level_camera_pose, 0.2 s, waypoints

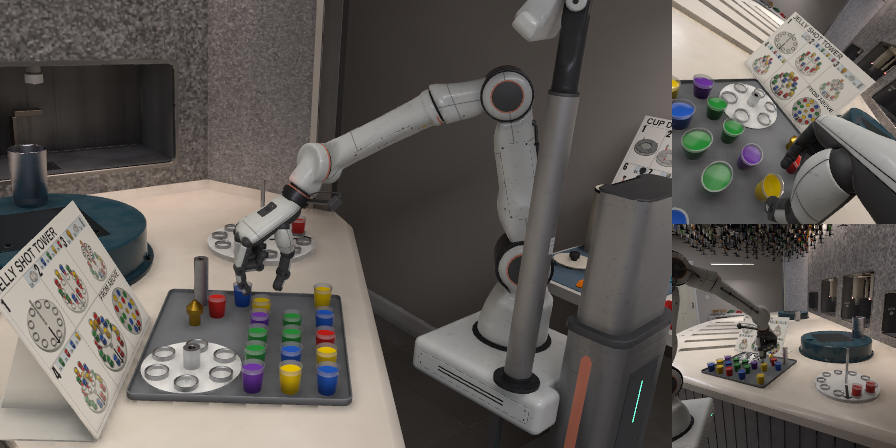R -121 633 1394, 0 100 0, -90 0 -44, 30, tips 21 31 177, 21 102 178, 9 61 105, -14 57 94, -30 56 85. Camera 719, 2 33 94, 100 -6 0
R470658599500600500410500456030t500500500i500500500m500500500r500500500l500500500

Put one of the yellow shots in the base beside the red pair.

R470658599500600500410500456029i500499500l500500499
